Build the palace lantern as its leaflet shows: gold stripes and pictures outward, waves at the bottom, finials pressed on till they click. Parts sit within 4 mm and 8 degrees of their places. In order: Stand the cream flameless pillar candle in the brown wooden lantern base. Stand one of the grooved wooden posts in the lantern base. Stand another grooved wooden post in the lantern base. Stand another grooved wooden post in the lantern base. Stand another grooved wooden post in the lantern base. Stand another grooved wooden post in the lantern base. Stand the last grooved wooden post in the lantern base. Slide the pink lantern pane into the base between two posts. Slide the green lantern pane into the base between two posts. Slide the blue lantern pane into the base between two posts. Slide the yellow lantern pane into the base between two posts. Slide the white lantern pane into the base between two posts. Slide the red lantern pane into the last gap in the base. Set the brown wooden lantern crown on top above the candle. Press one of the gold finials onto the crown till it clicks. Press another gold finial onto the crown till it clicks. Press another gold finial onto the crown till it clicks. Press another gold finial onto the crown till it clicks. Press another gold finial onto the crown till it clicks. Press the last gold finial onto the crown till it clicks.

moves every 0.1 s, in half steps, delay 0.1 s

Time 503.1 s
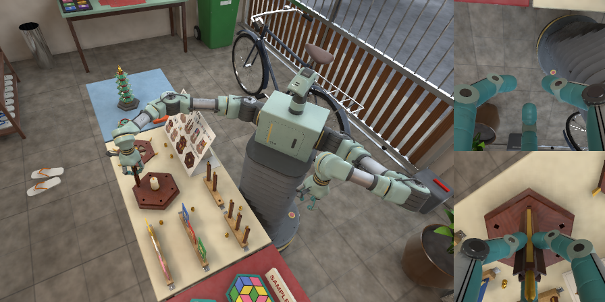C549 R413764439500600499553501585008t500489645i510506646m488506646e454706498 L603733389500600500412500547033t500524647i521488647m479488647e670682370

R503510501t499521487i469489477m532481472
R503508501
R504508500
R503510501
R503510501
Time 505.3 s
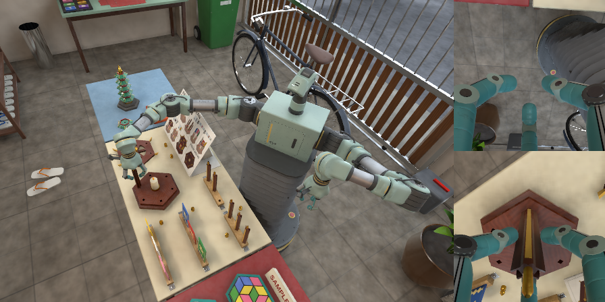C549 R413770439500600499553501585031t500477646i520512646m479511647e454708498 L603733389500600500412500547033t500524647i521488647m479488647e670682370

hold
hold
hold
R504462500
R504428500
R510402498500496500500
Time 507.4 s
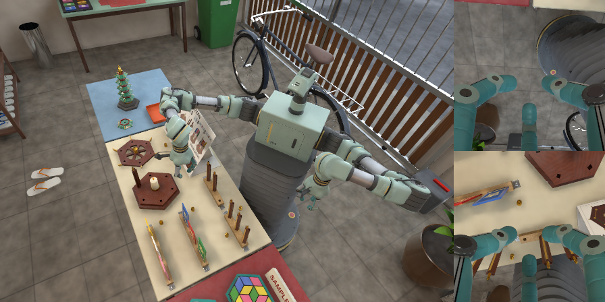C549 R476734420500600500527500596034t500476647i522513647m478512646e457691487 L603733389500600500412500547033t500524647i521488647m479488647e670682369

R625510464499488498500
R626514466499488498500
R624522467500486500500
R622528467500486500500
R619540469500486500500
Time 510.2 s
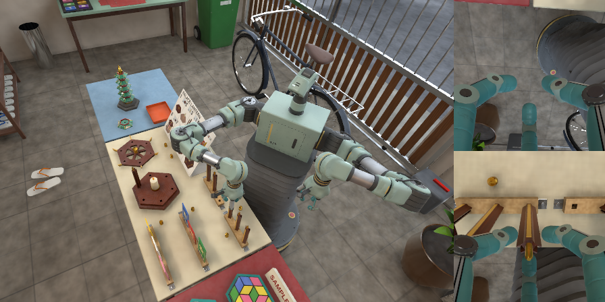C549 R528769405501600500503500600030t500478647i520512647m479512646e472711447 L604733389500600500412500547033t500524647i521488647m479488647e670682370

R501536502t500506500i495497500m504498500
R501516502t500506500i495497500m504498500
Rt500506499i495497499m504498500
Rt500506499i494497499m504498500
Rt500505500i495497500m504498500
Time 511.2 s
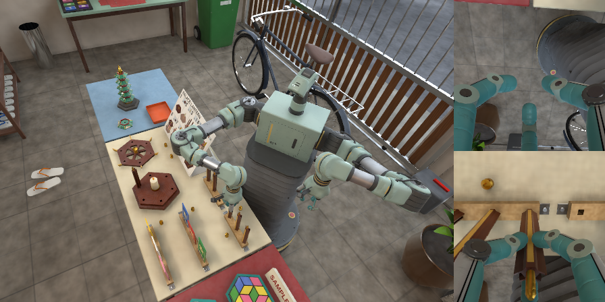C549 R528776405501600500503500600009t500490646i510506646m487508646e472717447 L604733389500600500412500547033t500524647i521488647m479488647e670682370

Rt500523485m530482476
Ri472484476
Rt500518489i477487483m524485483
R501492502t500516491i480488486m521487486
R499466503500504500500
R497434503500508500500m521487485
R485410510500520500500
R468402518500530500500
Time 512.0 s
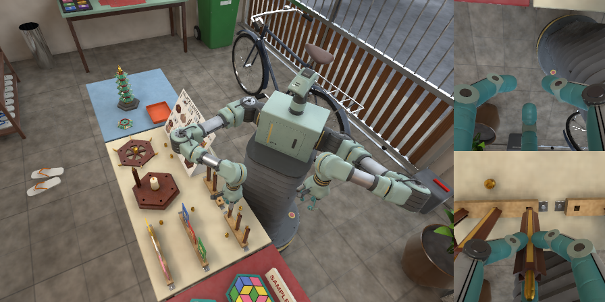C549 R527769405501600500506500600009t500490646i510506646m487508646e472714447 L604733389500600500412500547033t500524647i521488647m479488647e670682370

R447406530500536500500
R427414540500538500500
R413426547501538502500
R404436551501540502500
R400448552500538500500
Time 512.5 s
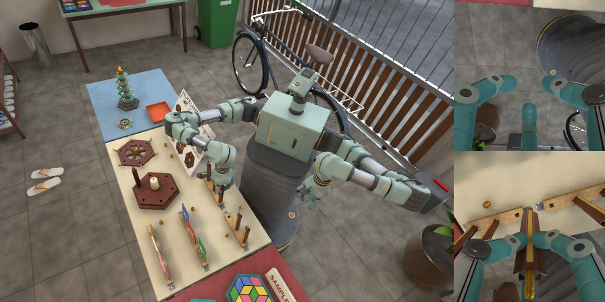C549 R513750412500600500534500594009t500490646i510506646m487508646e465702459 L604733389500600500412500547033t500524647i521488647m479488647e670682370

R396456554500538500500
R392464555500538500500
R391470556501540502500
R391476556501538502500
R391482558501538502500t500517489i478488484m523485484
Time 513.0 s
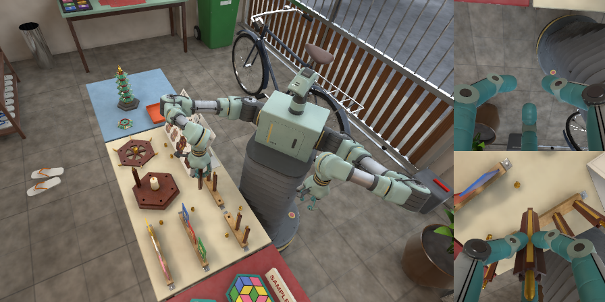C549 R489741424500600499561500579009t500490646i510506646m487508646e457697483 L603733389500600500412500547033t500524647i521488647m479488647e670682370

R391486556500538500500t500516490i479489486m521486485
R391490556500540500500t500517489i478488484m523485483
R391494556501538502500t500516490i480489486m521486485
R391498558501538502500t500519489i477487483m524485482
R393506557501538502500t500518490i478488485m523486484
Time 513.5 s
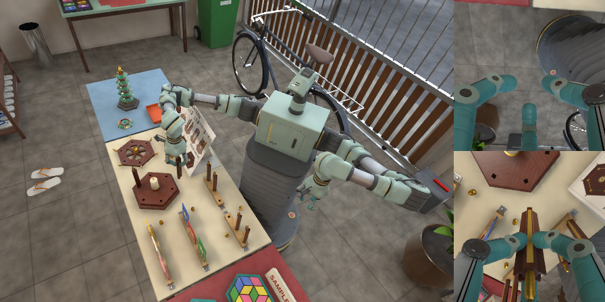C549 R463739437500600499582500558009t500490645i510506646m487507646e455698503 L603733389500600500412500547033t500524647i521488647m479488647e670682369

R392510555501540502500
R392518555501538502500t500520488i476486482m526484481
R394524554501538502500t500522485i473485478m528483477
R398536553501538502500t500520488i476486482m525484481
R405546548501538502500t500522486i473485479m528483478
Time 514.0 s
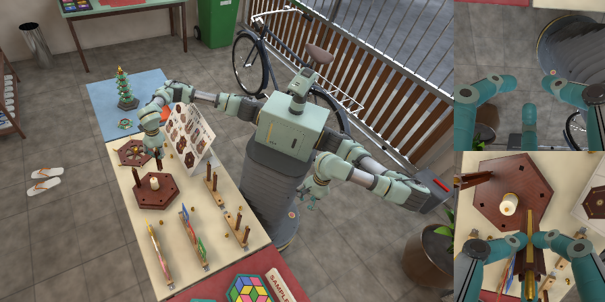C549 R438743450500600500595500530008t500490645i510506645m487507646e455702515 L603733389500600500412500547033t500524647i521488647m479488647e670682369

R424554541501538502500t500521487i474485480m527483479
R443558530501538502500t500522486i473485479m528483478
R468560518501534502500t500523485i472484477m529482476
R486554509501528502500t500521487i475485480m527483479
R498536505t500516491i480488486m521486485
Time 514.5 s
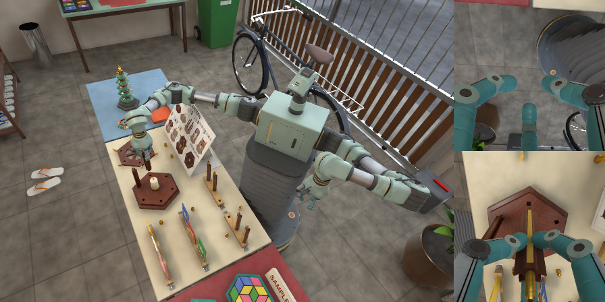C549 R424757457500600500600500502008t500490645i510506645m487507646e455707519 L603733389500600500412500547033t500524647i521488647m479488647e670682369

R501514502498506501500
R503500501498502501500
hold
hold
hold
R504500499
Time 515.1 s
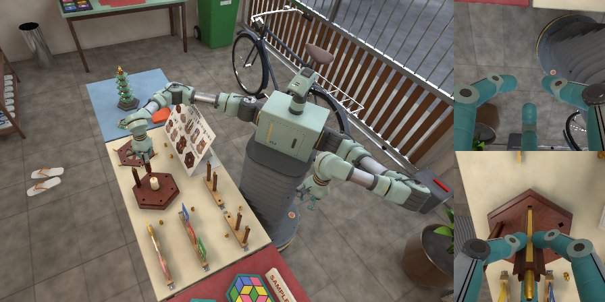C549 R423760457500600500600500497009t500489646i510505646m487507646e455709520 L603733389500600500412500547033t500524647i521488647m479488647e670682370

R504506499
R504510499
R504510499
R504510499
R504508499
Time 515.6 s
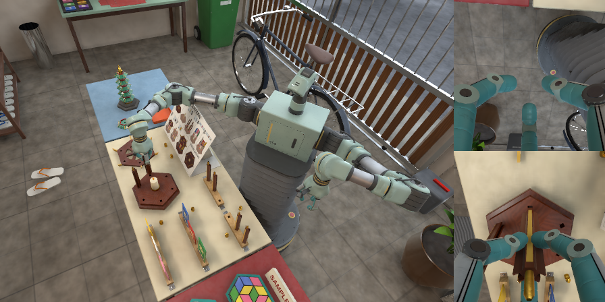C549 R423763457500600500600500497009t500489646i510505645m487507646e455709520 L603733389500600500412500547033t500524647i521488647m479488647e670682369

R504510500
R504510500
R503510501
R503510501
R503510501
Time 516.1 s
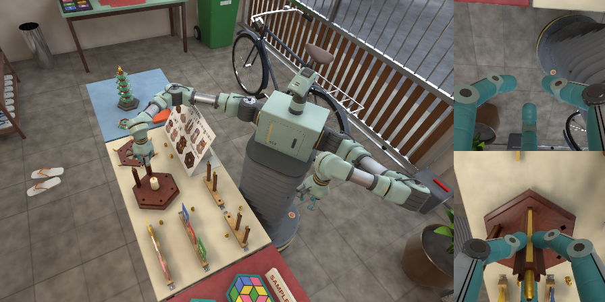C549 R424766457500600500600500497009t500489646i510505645m487507646e455710520 L603733389500600500412500547033t500524647i521488647m479488647e670682369

R503510501
R503510501
R503510501
R503510501
R503508501
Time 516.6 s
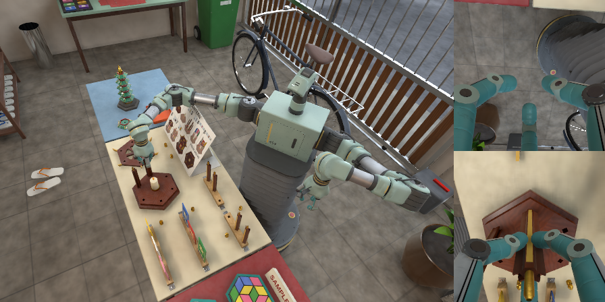C549 R423769457500600500600500497009t500489646i510505645m487507646e455711520 L603733389500600500412500547033t500524647i521488647m479488647e670682369

hold
Rt500519488i478487483m524485482
Rt500521486i475486480m527483479
Rt500524484i472484477m529482476
Ri473484478
Rt500515492i482490489m519488488
R503498501t500502499i497498499m503498499
Rt500499500i501500500m499500500
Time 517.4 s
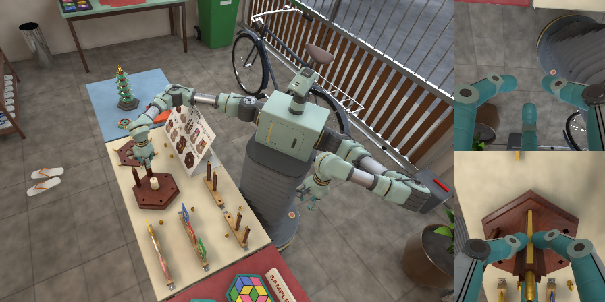C549 R424770457500600500600500497008t500490645i510505645m487507646e455711520 L603733389500600500412500547033t500524647i521488647m479488647e670682369

Rt500497500i502501500m498501500
Rt500497499i503502499m497501499
Rt500493500i506503500m495503500
Rt500490500i508505500m493504500
Rt500492501i506504501m496503501
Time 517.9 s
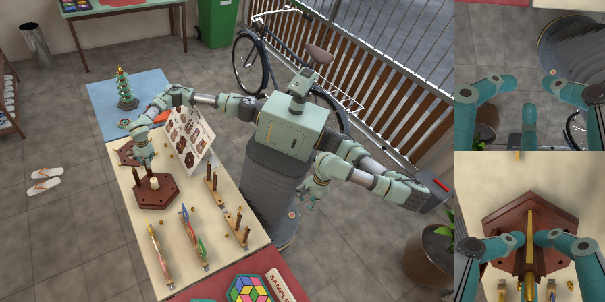C549 R423770457500600500600500497017t500485645i514507645m484509646e455711520 L603733389500600500412500547033t500524647i521488647m479488647e670682369

Ri504503501
hold
R504494500
R506494500m500499500
hold
hold
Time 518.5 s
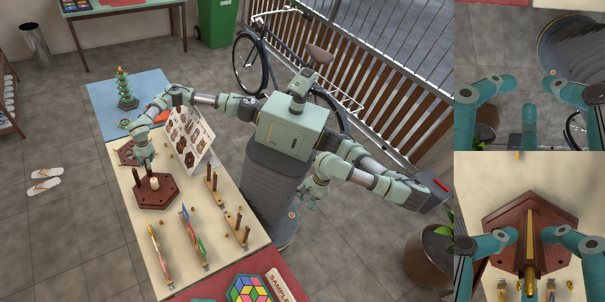C549 R424770457500600500600500497031t500477646i520512647m479512647e455711520 L603733389500600500412500547033t500524647i521488647m479488647e670682369

hold
R503462501
R503426501
R502392499500496500500
R504378500500490500500t500498500i501501500m499501500
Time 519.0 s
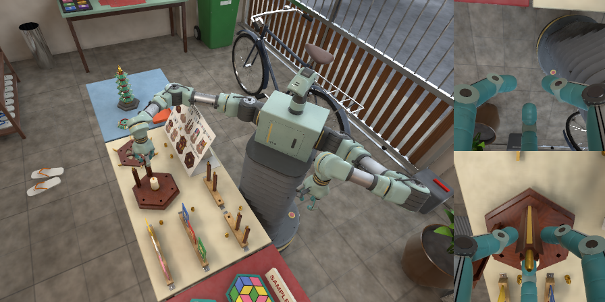C549 R424762457500600500600500497031t500477646i520512647m479511647e455710520 L603733389500600500412500547033t500524647i521488647m479488647e670682369

R511380496500480500500
R522390490500472500500t500499500
R543406478502466499500
R564416465502464499500
R584430451502464499500
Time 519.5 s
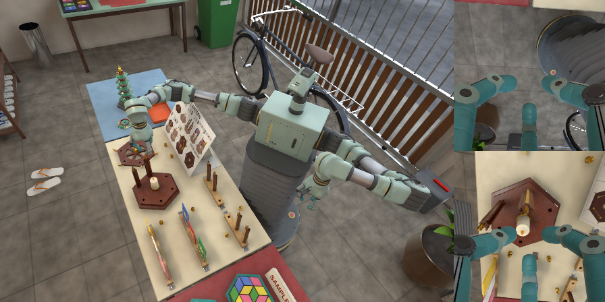C549 R428738454500600500599500516033t500476646i521512647m478512647e455701516 L603733389500600500412500547033t500524647i521488647m479488647e670682369

R599442444500464500500
R607454439500464500500
R611464437500464500500
R613472437500464500500
R615480436500466500500
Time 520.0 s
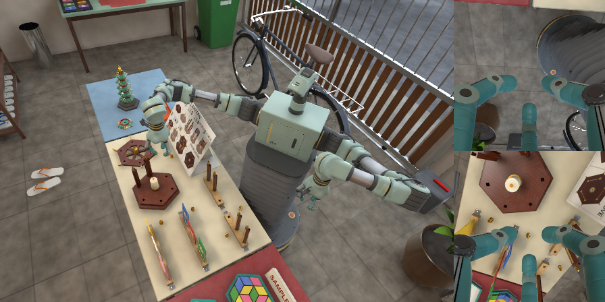C549 R451727440499600500590501543033t500476646i521512647m478512647e455694507 L603733389500600500412500547033t500524647i521488647m479488647e670682369

R615486436499466498500
R617490435499464498500
R615496436499464498500
R615500436500464500500
R615504436500466500500
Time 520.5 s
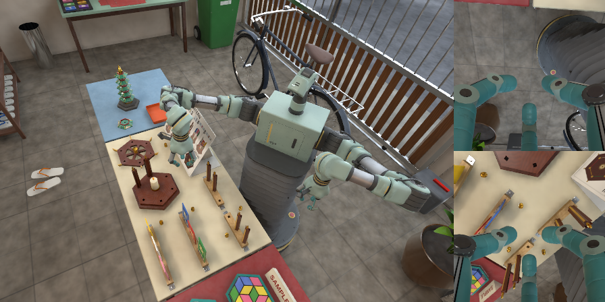C549 R476725425499600500575500566033t500476646i521512647m478512647e457691490 L603733389500600500412500547033t500524647i521488647m479488647e670682369

R615508436499464498500
R615514436499464498500
R613518437499464498500
R611524437500464500500
R609530438499466498500
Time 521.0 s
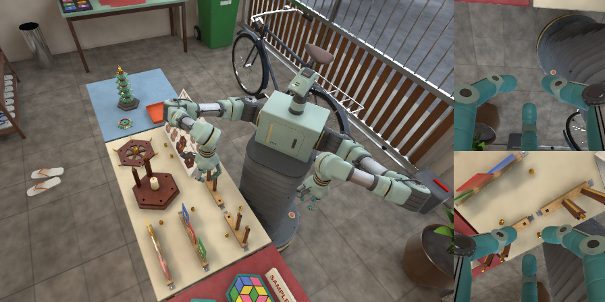C549 R502728410500600500553500585033t500476646i521512647m478512647e463690467 L603733389500600500412500547033t500524647i521488647m479488647e670682370

R607536439499466498500
R606544441499466498500
R601554445498464501500
R594566448498464501500
R579580455499464498500
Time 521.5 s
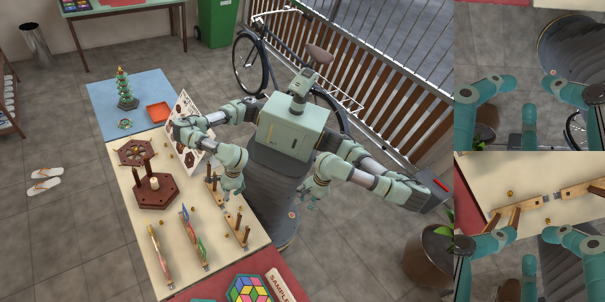C549 R526738395499600500528500596033t500476646i521512647m478512647e476694445 L604733389500600500412500547033t500524647i521488647m479488647e670682370

R562590466499466498500
R540588481499470498500
R518574491497476499500
R506546500
hold
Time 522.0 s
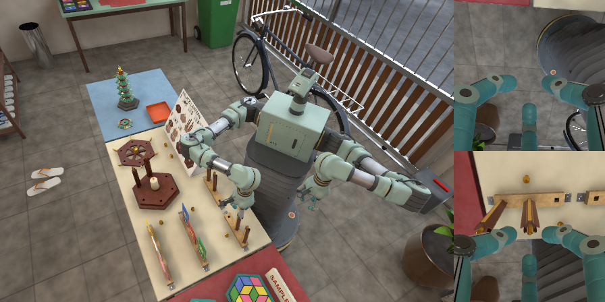C549 R537757389500600500505500600033t500476646i521512647m478512647e484706434 L604733389500600500412500547033t500524647i521488647m479488647e670682370

hold
R499498503
R499498503500500500500
R499500503
R497512503
R495528504
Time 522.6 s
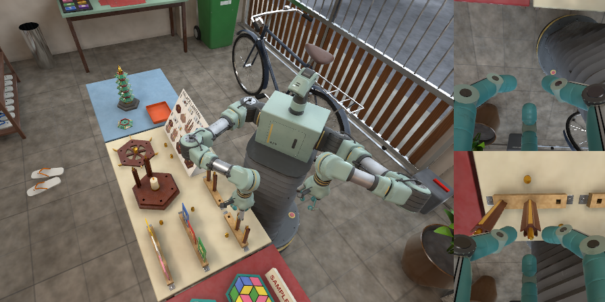C549 R537759389500600500504500600033t500476646i521512647m478512647e484708434 L604733389500600500412500547033t500524647i521488647m479488647e670682370

R495554504
R497570503t500503500i497498500m504498500
R499572503t500504500i496497500e501558502
R499560503t500504500i496497500m505497500e503550501
R499536503t500504500i496497500m505497500
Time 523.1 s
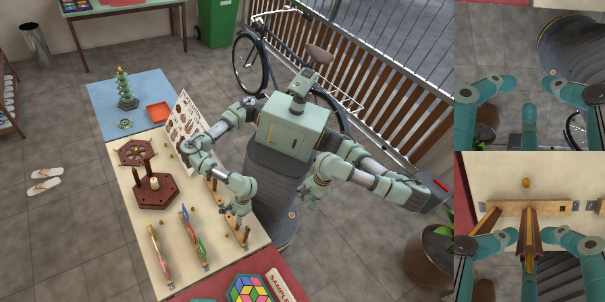C549 R536772389500600500504500600027t500479646i518511647m481511647e483716435 L604733389500600500412500547033t500524647i521488647m479488647e670682370

Rt500504500i496497500m505497500
Rt500504500i496498500m505497500
R501498504t500504500i495498500m505497500
Rt500504500i495498500m505497500
Rt500504501i498499500m501499500
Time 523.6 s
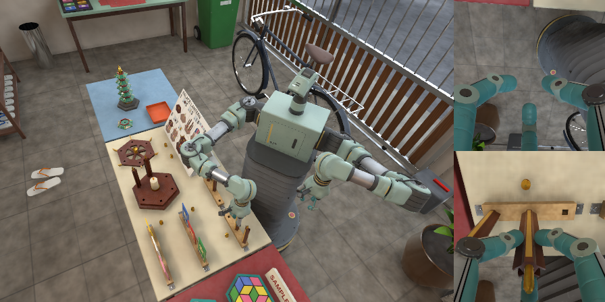C549 R536775389500600500504500600015t500484646i513508647m487507647e483720435 L604733389500600500412500547033t500524647i521488647m479488647e670682370

R499498503t500506497i490495495m510494494
Rt500515491i479488485m523487484
Rt500523484i470483475m532482473
Rt500523485i470484475m532482473
Ri471485477m531482474
